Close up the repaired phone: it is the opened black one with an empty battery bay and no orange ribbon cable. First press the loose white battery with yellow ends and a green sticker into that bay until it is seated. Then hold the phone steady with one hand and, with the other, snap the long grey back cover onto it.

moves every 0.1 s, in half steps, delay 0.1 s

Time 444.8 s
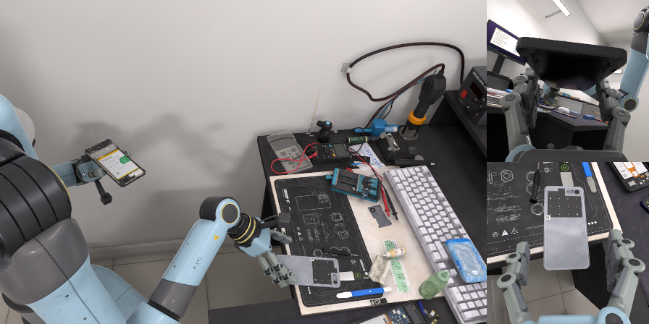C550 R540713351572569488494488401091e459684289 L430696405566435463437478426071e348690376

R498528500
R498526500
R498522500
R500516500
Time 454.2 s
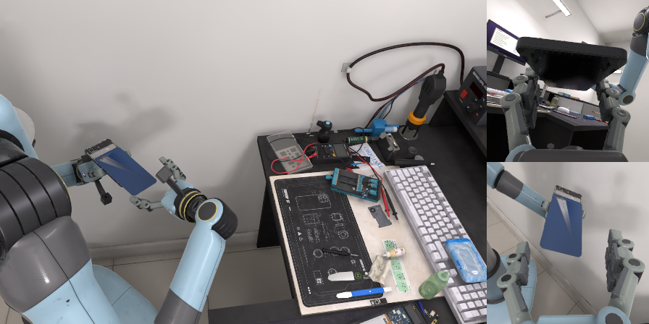C550 R456683385430537561559482578091e468674275 L430696405567435463437478426071e348690376

R427488563478514509500
R429498562
R441502551498500500500
R455500539
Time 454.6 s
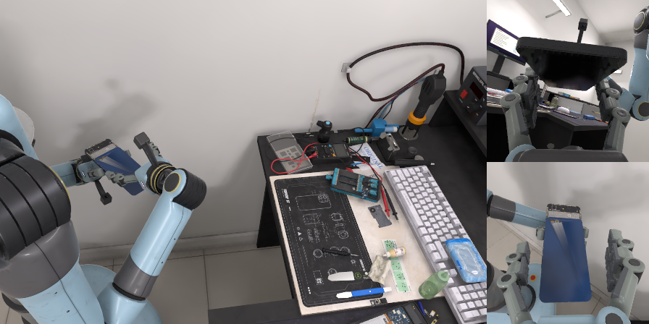C550 R443682397433542562566497575091e443689298 L430696405567435463437478426071e348690376

R475500520500500500500
hold
hold
hold
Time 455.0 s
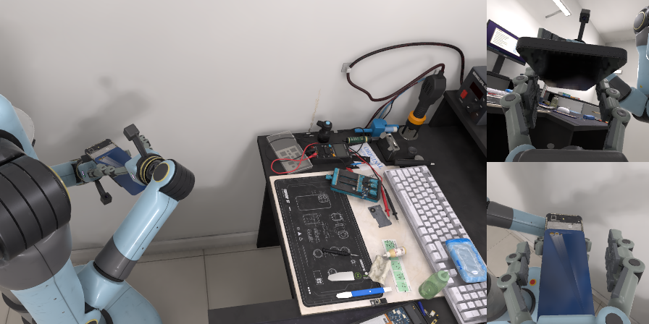C550 R437682402433542561566497575091e429690309 L430696405566435463437478426071e348690376

R516504486
R533506471498498502497
R545510461495498503500
R543510460
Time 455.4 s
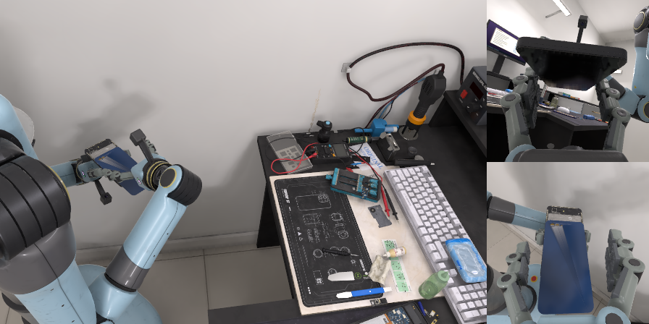C550 R440683399433542561566498575091e437690303 L430696406566435463437478426071e348690376

R534514467498500502500
R524518474
R515522482
R508522489
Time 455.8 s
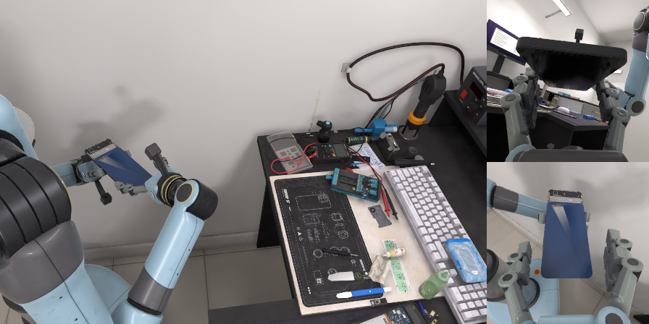C550 R448687391432542559566500575088e452686289 L430696405567435463437478426071e348690376

R503512496500500500497
R498504498
hold
hold
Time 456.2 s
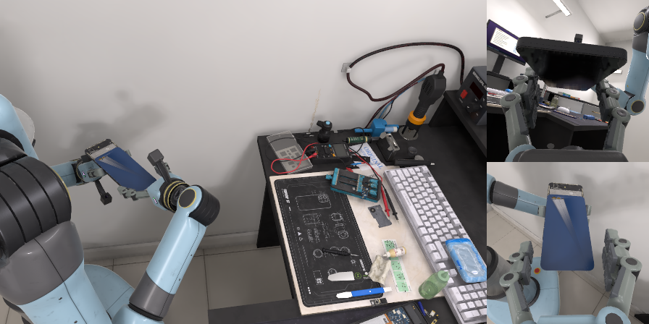C550 R449689390432542559566500575085e453685287 L430696405567435463437478426071e348690376

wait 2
R498504500
R498508500
R498510500
R498510500498498500500
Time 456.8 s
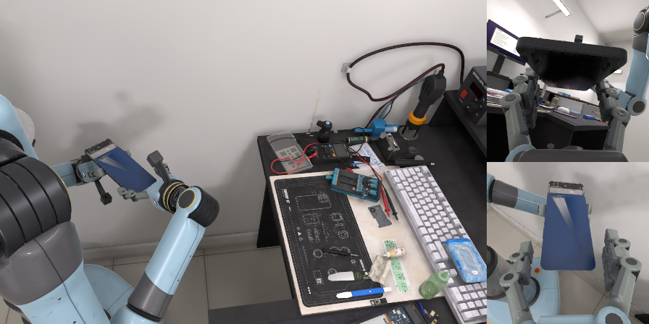C550 R448690390432542560566500575085e452685287 L430696405566435463437478426071e348690376

R498506500
hold
hold
R500500500500500500481
hold
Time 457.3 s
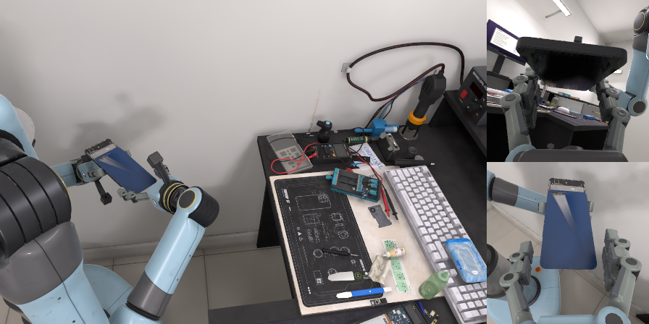C550 R448691390431543558565501576085e451685288 L430696405566435463437478426071e348690376

hold
hold
hold
R500498500500502500493
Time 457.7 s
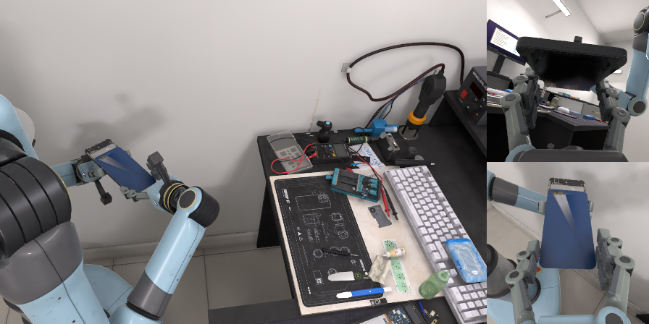C550 R448691390431543558565501576070e451685288 L430696405567435463437478426071e348690376

R500498500500502500504
hold
hold
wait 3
R493492509500498500500
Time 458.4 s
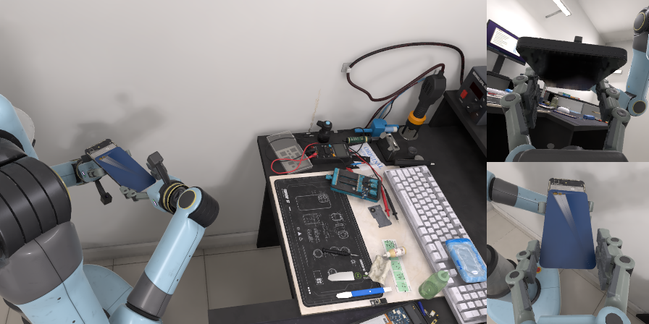C550 R448691390431543559565501576070e451685287 L430696406567435463437478426071e348690376

R485486516
R476486523
R472492524
R475496520
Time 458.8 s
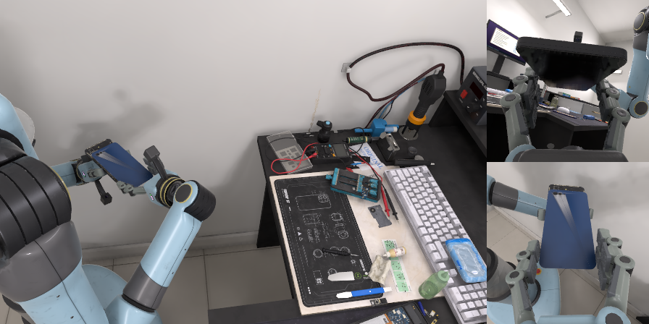C550 R446690393431543558565501576070e447687293 L430696405566435463437478426071e348690376

R479498517
R486498512
R488498510
hold
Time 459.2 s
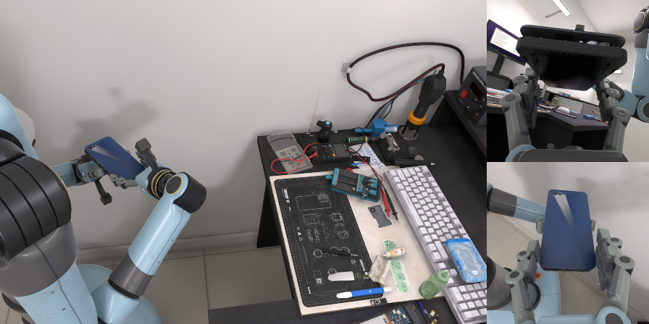C550 R441689397431543558565501576070e438689300 L430696405566435463437478426071e348690376

hold
hold
R503500496502498500500
R505502495
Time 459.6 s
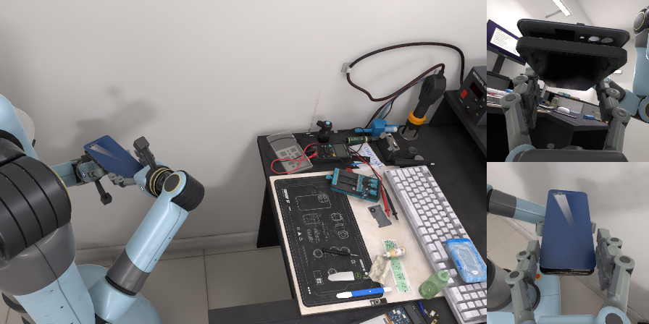C550 R440689398431543558565501576070e437690302 L430696405566435463437478426071e348690376

R505506495
R502506498
R500504500
hold
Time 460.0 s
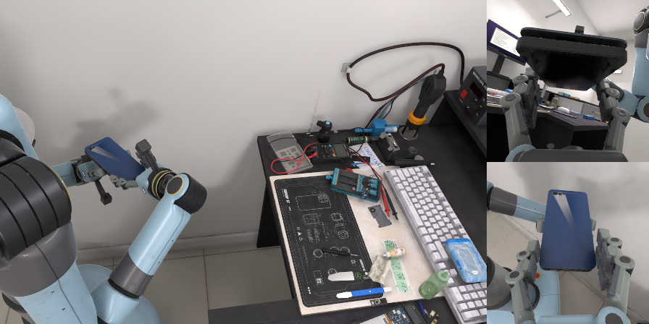C550 R441690397430542558564500577070e438689300 L430696405566435463437478426071e348690376

hold
R498500498
R496500497498502498500
R498500498
hold
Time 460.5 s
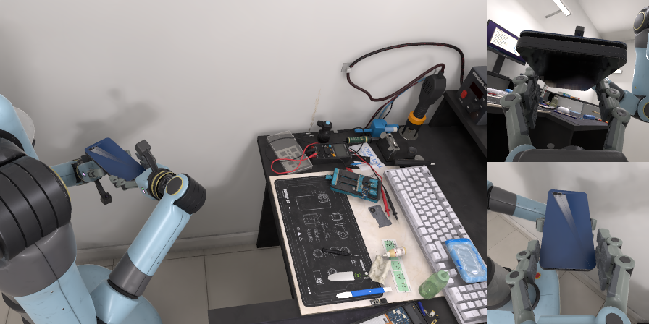C550 R441690397431543558564500577070e438689300 L430696405567435463437478426071e348690376

hold
R500500500500500500512
hold
hold
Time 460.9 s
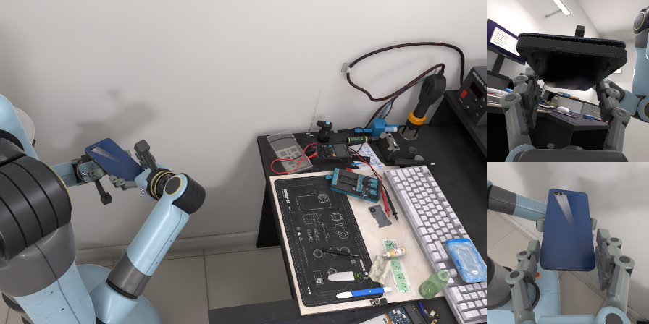C550 R441690397431543558564500577070e438689300 L430696405567435463437478426071e348690376

hold
hold
hold
R500480502501500504500
R497466506503500509482
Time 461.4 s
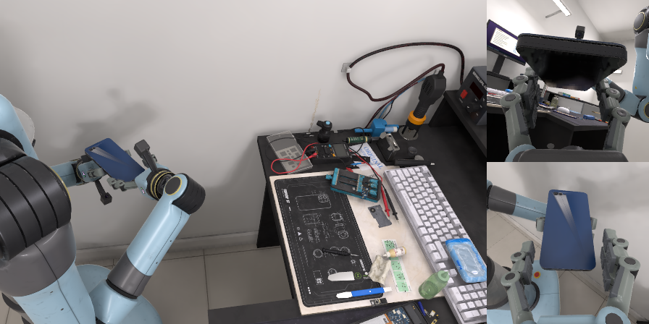C550 R441690397431543558564500577082e438689300 L430696405566435463437478426071e348690376

R492472511507502517500
R484484514512504526465
R479492515513504530500
R477494515513504530469
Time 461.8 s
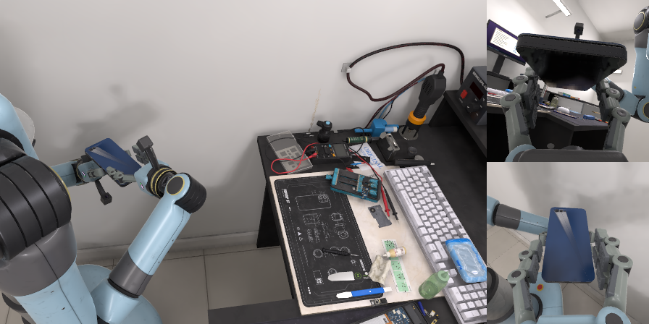C550 R439685399427532561565504576058e438689300 L430696405567435463437478426071e348690376

R477494515513504530500
R479492515513504530476
R480494513512504528500
R480496513511502522486
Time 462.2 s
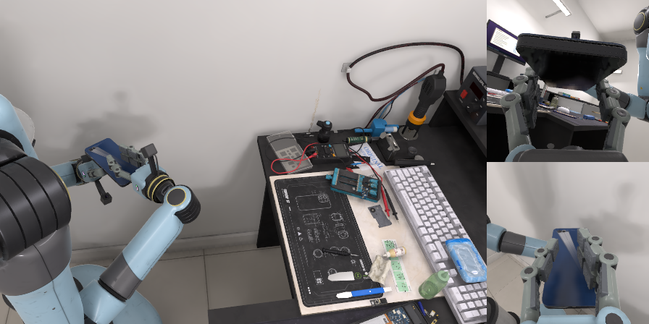C550 R434683402424508565565512575021e431689301 L430696405566435463437478426071e348690376

R479500515506502513500
R479504517503500505492
R482506513
R486508510500500500500
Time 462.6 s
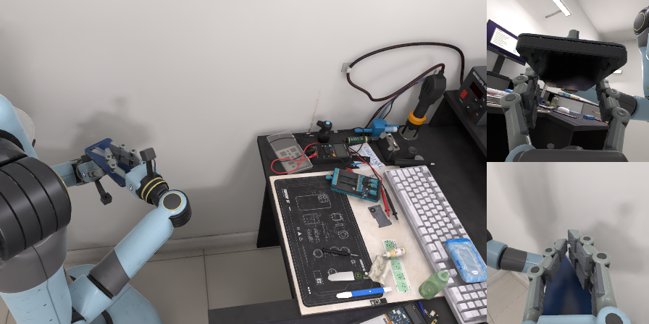C550 R430683405425496566565515575002e423689305 L430696405566435463437478426071e348690376

hold
hold
hold
R498508498
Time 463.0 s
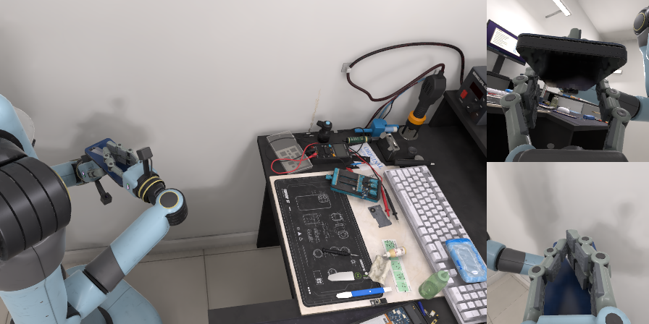C550 R428685407425496566565515575000e421689306 L430696405566435463437478426071e348690376

R496518497
R496516497
R498508500
R498508500
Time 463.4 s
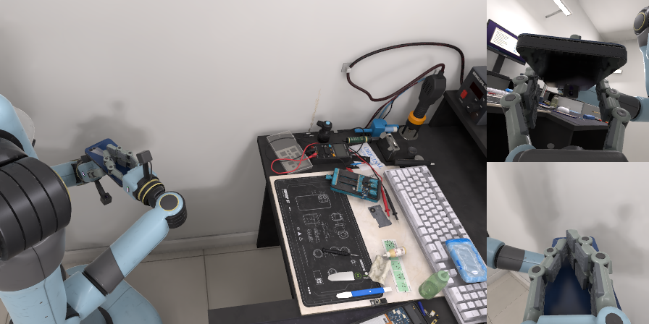C550 R428687407425495566565515575000e421688306 L430696405567435463437478426071e348690376

R498508498 L502496500
R498508498
L502494500500500498500
hold
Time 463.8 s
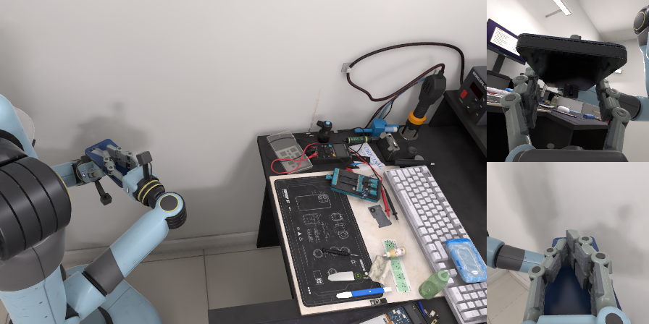C550 R427688407425495566565515575000e421688306 L430697405567435463437478426071e348690376

hold
R498510498
R496514497
R496514497
hold
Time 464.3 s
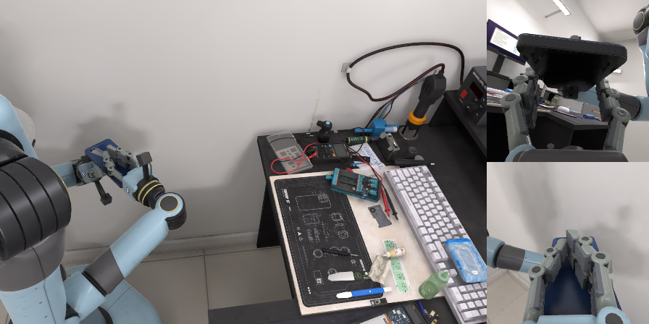C550 R427688407425495566565514575000e421688306 L430697406566435463437478426071e348690377

hold
R498508498
R500504498
R501502496 L504492499
R501500496
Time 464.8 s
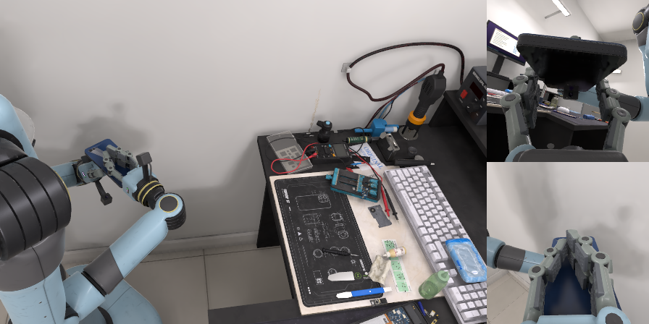C550 R427688407425494566565514575000e421688306 L430697406566435463437478426071e348690377

R500500498
R500498498
R500492498
R500486500
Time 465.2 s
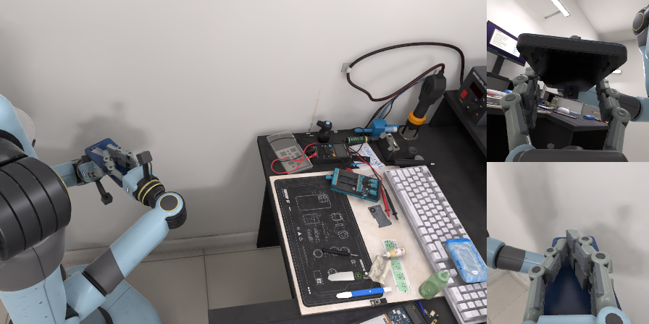C550 R428687407425495566565515575000e421688306 L430696406566435463437479426071e348690376

hold
R500494500
hold
hold
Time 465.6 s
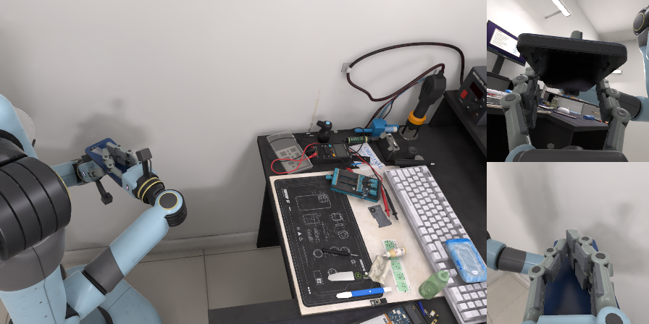C550 R428685407425496566565515575000e421688306 L430696406566435463437478426071e348690376

R506492501497500493531
R510486500492498487540
R513488496489498480540
R513496494486498473540
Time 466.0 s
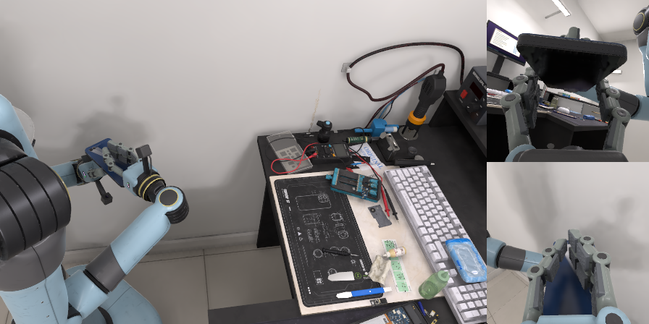C550 R429684406424501565565514575008e422689306 L430696406566435463437478426071e348690376

R515500492486498471538
R513500492486498471537
R513500492486498471500
R513500492486498471518
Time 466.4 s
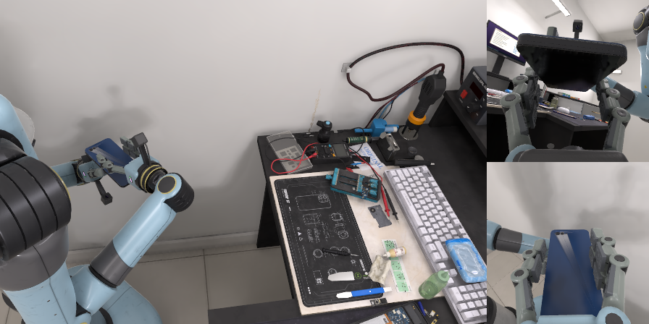C550 R432683405426523563566508574064e426689308 L430696406566435463437478426071e348690376

R511500492486498473500
R511500494489498478510
R509500495491498482500
R507498495494498487500
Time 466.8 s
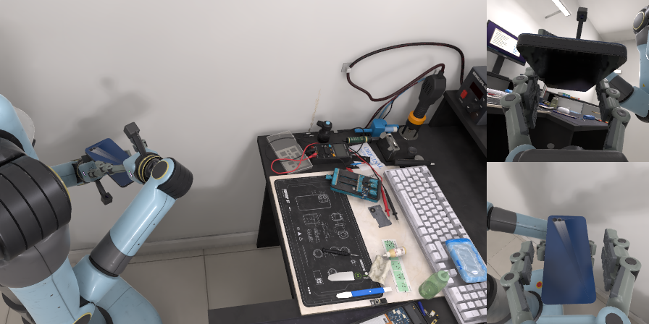C550 R434684403432543559567503575087e426690312 L430696406566435463437478426071e348690376

R503498496497498493500
hold
R500500500
hold
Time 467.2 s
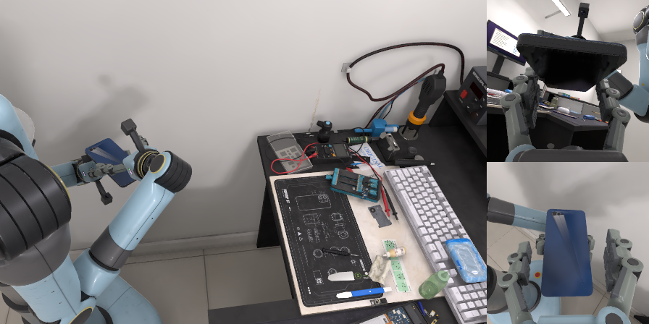C550 R435683403434549557566501575088e426690315 L430696406566435463437478426071e348690376

hold
R498512498500502500500
R497526495
R494532497502502502500
R494528499
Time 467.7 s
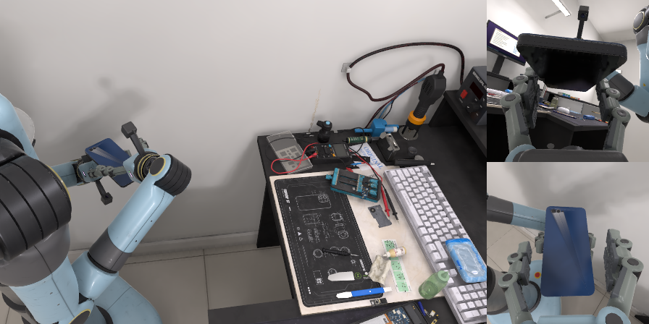C550 R435686402434549558566501575088e425690313 L430696406566435463437478426071e348690376

R494524499500500500500
R494518501
hold
R498502500
